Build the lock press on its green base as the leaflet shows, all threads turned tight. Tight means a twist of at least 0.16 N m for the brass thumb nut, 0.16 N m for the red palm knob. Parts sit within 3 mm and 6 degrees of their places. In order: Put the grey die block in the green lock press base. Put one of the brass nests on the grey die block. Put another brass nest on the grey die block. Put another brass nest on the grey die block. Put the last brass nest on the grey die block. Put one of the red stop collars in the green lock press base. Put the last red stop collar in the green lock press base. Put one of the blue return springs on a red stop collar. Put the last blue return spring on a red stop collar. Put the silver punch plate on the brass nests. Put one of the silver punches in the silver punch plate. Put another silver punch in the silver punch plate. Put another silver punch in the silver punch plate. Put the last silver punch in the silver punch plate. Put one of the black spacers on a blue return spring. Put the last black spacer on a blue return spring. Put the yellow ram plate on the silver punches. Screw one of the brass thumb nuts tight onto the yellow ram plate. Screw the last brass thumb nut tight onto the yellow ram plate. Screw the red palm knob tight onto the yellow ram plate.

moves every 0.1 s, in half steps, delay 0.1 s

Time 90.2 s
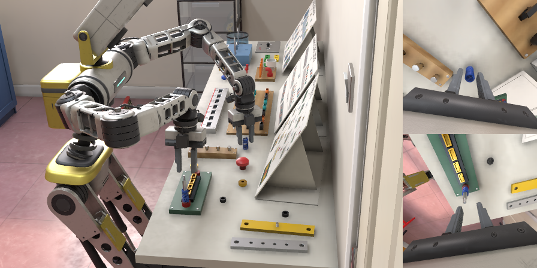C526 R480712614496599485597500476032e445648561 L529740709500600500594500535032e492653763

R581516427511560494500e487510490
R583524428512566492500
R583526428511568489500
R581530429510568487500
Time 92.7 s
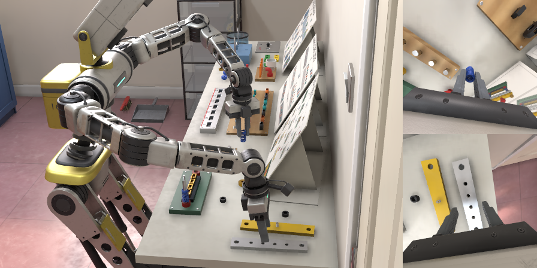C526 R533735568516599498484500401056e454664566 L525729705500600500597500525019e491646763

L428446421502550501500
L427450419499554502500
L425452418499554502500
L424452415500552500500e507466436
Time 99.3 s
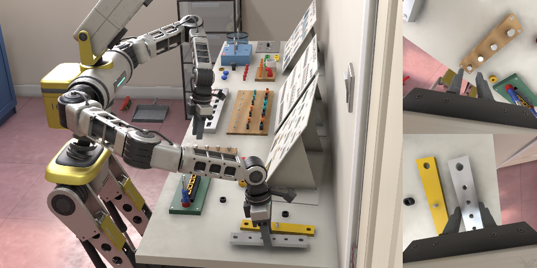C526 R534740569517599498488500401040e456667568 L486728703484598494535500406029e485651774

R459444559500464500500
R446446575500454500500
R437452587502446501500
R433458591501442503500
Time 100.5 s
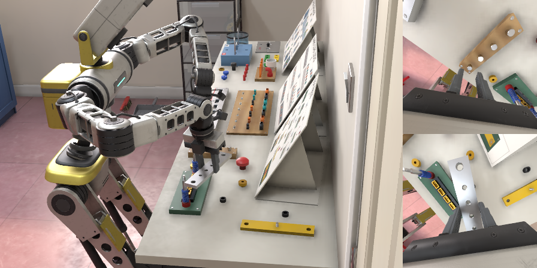C526 R494712622509598515588500453040e442653558 L486728703483598494535500406029e485651774

R443474576501458503500
R454486561502470501500e524482521
R467500545502478501500e522490520
R481512525500488500500
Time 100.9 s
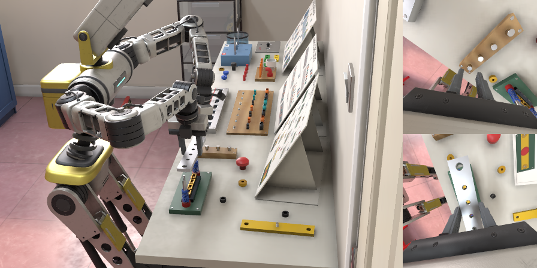C526 R483708637504599517598500479040e448649563 L486728703484598494535500406029e485651774

R494518509500494500500
R499518502
R500514500
R500508500
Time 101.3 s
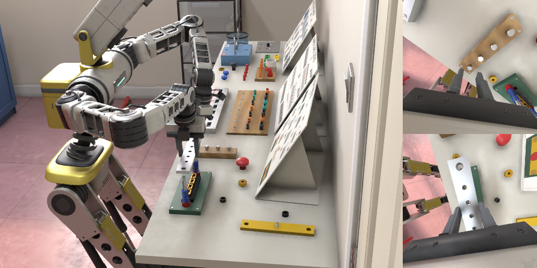C526 R481712639503599517599500484040e450650564 L486728703484598494535500406029e485651774

hold
hold
hold
R498504499
R498512499
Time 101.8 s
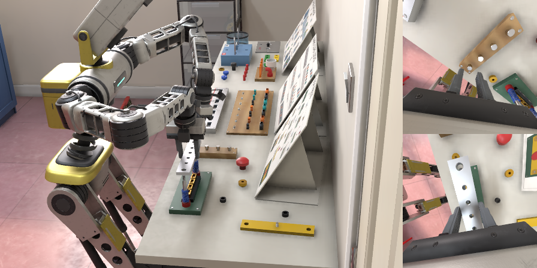C526 R481712639503599517599500483040e450651564 L486728703484598494535500406029e485651774

R498516499
R500518500
R500520500
R500520500
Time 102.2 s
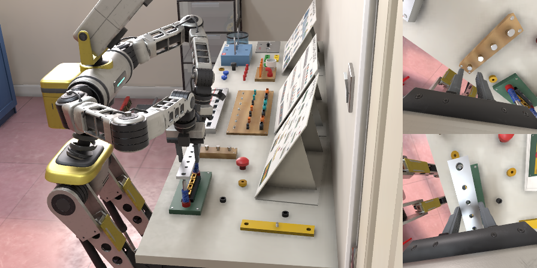C526 R481716639503599517599500483040e450653564 L486728703484598494535500406029e485651774

R500516500
R500514500
R500526500
R500538500
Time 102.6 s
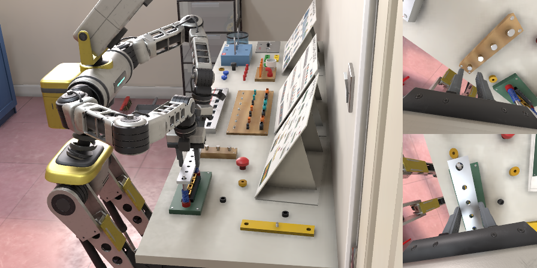C526 R481721639503599517599500483040e451655564 L486728703484598494535500406029e485651774

R500530500
R500516500
hold
hold
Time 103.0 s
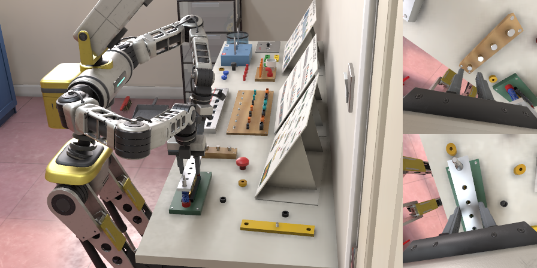C526 R481726639503599517599500483040e452658564 L486728703484598494535500406029e485651774

hold
R500500500500500500511
R500498500 L499502502
R500488500 L496514500
R500476500 L494526500
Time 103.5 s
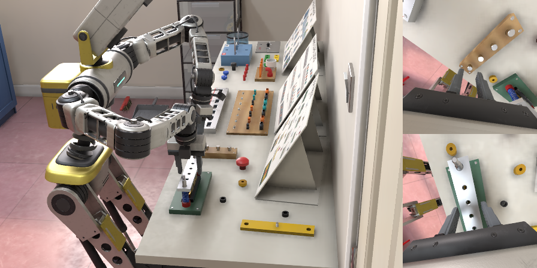C526 R481726639503599517599500483051e452658564 L486728703484598494535500406029e485651774

R499460497 L494530500500502500500
R499446491497500501500e491466496 L494528498
R500424474493500501500 L494526498
R499406454493500501500 L496524498
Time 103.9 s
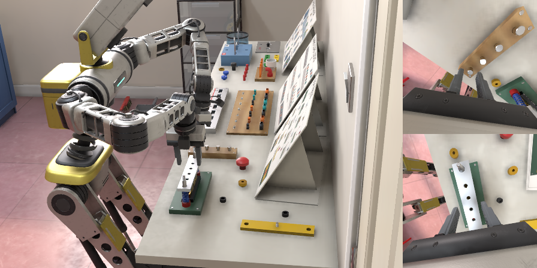C526 R481716637503599516599500483051e450653564 L484735703483598494534500406029e486654773

R497404434493500501500 L498516499
R496410419490500503500 L498508499500500500471
R496418408490500503500
R496424403490500503500
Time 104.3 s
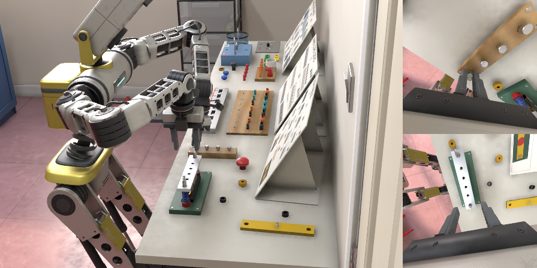C526 R481698625502599510599499483051e440646558 L484738703484598494534500406013e487656772

R497428400490500504500e445484480
R497432400490500504500
R496442408490500503500
R497456421493500501500
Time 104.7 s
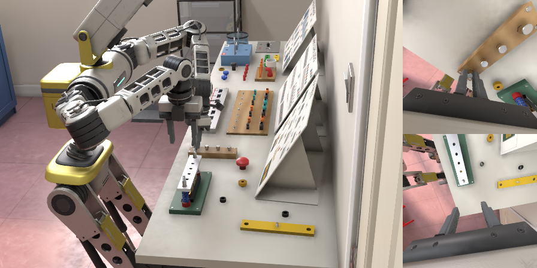C526 R480680601500600503599500483051e428643554 L484738703484598494534500406013e487656772

R499478444
R500498468496500500500 L500498500
R500506485 L500486500
L500474500e496480505
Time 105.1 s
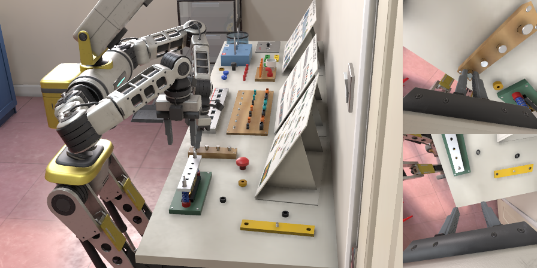C526 R480676591500600500599500484051e423644552 L484737703484598494534500406013e487656772

L500470500
L500474500
L500486500
L500496500
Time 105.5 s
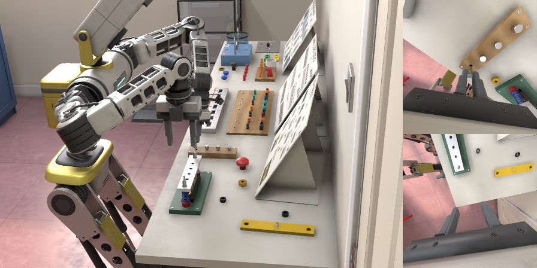C526 R479676590500600500599500484051e423644552 L484731703484598494534500406013e486653773

hold
hold
L500488500
L500474500
L500460500500498500500
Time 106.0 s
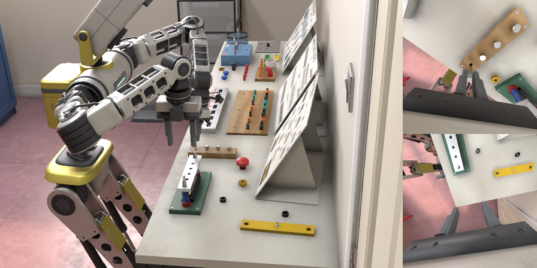C526 R480676590500600500599500484051e423644552 L484729703484598494535500406013e486652773

L500448496500494500500
L499424480500488500500
L497406464500484500500e501452481
L496410436500482500500e516444450
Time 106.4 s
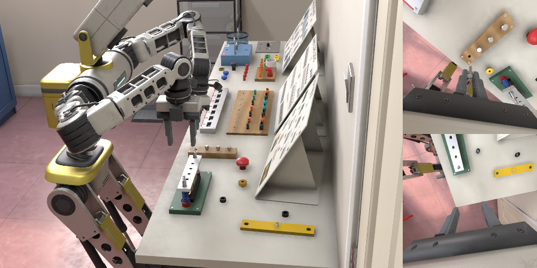C526 R480676590500600500599500484051e423644552 L484715700484599493541500409013e484647774

L494430409500482500500e530448421
L493458389499480502500e536460400
L492482380499478502500
L491500378498476499500
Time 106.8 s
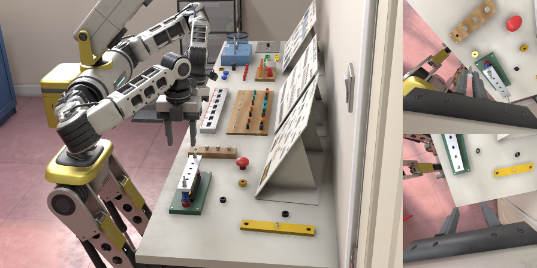C526 R479676590500600500599500484051e423644552 L482702680485599491553501415013e490636759

L490512375498476499500
L492518376498478499500e510498379
L491518378498480499500
L492516380498480499500
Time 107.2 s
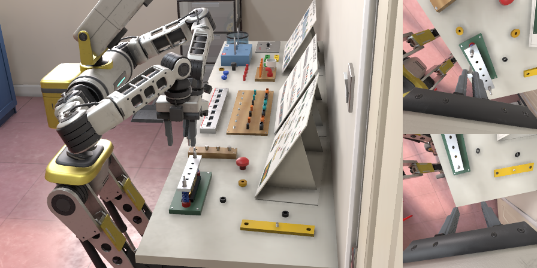C526 R480676590500600500599500484051e423644552 L480704656486599490566501425013e494634732

L495518386498482499500
L496524403496486498500
L496528429496490498500
L501528461498494499500
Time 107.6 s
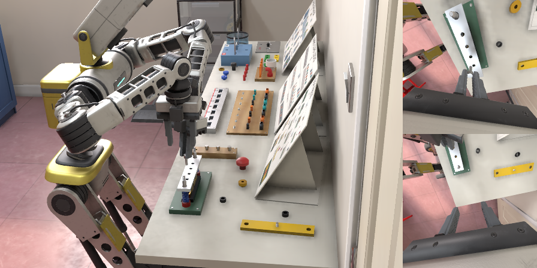C526 R479676590500600500599500484051e423644552 L478709630488598487575501434013e492638709

L503526486
L503524499500498500500
L502518501
L500510500
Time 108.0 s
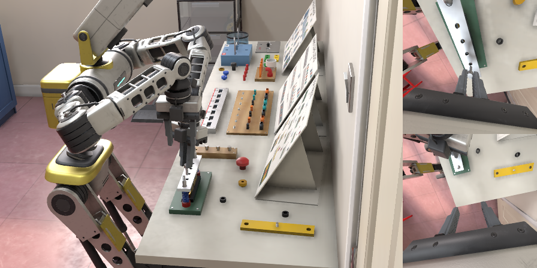C526 R480676590500600500599500484051e423644552 L479714627488598487577500436013e491641704

hold
hold
hold
L500508500501500498500
L500514500
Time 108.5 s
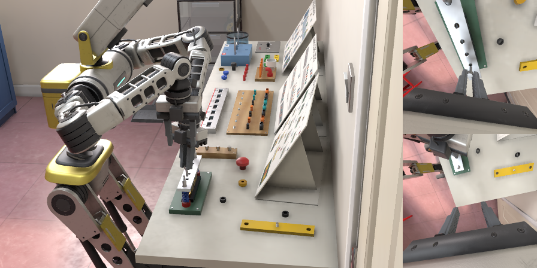C526 R479676590500600500599500484051e423644552 L479715627489598487577500436013e492642704

L498514499501500498500
L500510500
L500512500
L500514500
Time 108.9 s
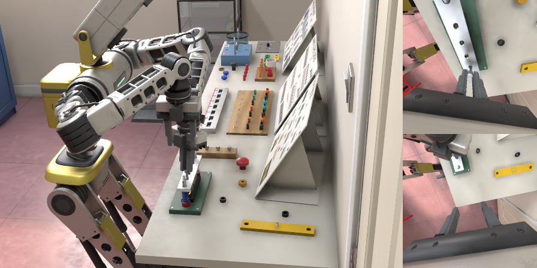C526 R479676590500600500599500484051e423644552 L479718627490599487577500436013e491643703

L500518500
L500522500e499504493
L500520500
L500514500
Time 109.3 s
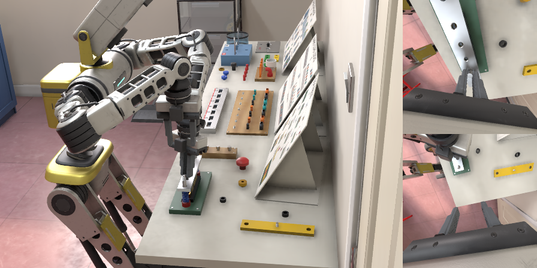C526 R480676590500600500599500484051e423644552 L479722627490599487577500436013e491644702

L500510500
L500506500
hold
hold
L500500500500500500510
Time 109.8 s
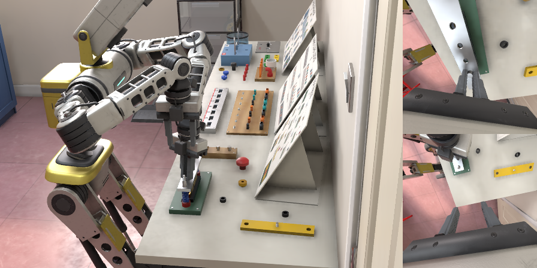C526 R479676590500600500599500484051e423644552 L479724627490599487577499436013e491645701

L500498500
L500488500
L499474502
L501458507501500498500
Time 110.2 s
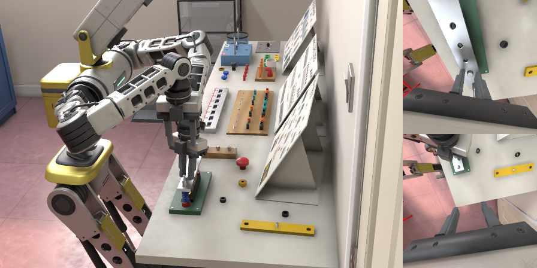C526 R479676590500600500599500484051e423644552 L478723627490599487577499436023e491645702

L505446515
L510438545503500497500
L516438578505500498507
L521454603505500498500
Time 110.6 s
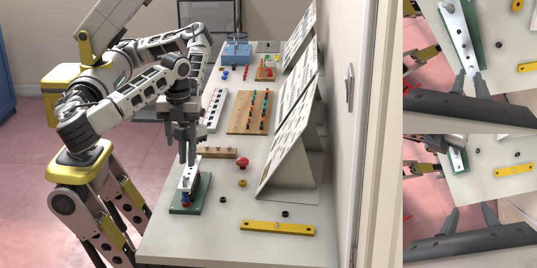C526 R479676590500600500599500484051e423644552 L480712631491599488577499436023e492638707

L525476618506500496500
L528494623506500496500e501476608
L527504625506500496500
L525512625508500497500
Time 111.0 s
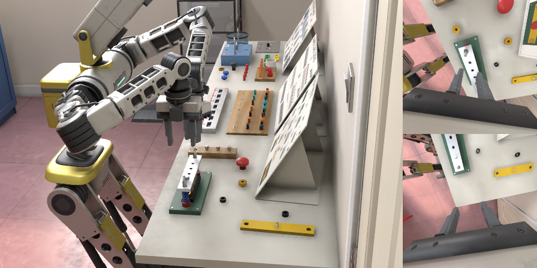C526 R480676590500600500599500484051e423644552 L485705656494599491577499436030e493631730

L525518625508500497500
L526528623508500497500
L525540618506500496500e474520597
L520558599506500496500e479524573
